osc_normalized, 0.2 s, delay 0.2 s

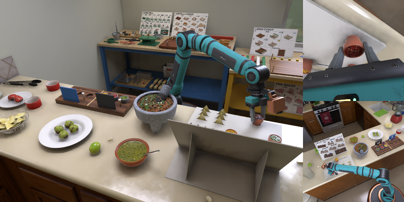R 310 750 48, 14 27 -95, -88 48 0, 51. Base. Camera 1301 983 738, -60 -59 -54, -68 73 -5

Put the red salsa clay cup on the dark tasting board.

[0.000, -0.030, 0.137, 0.000, 0.000, 0.000, 0.26, 0.000, 0.000, 0.000]
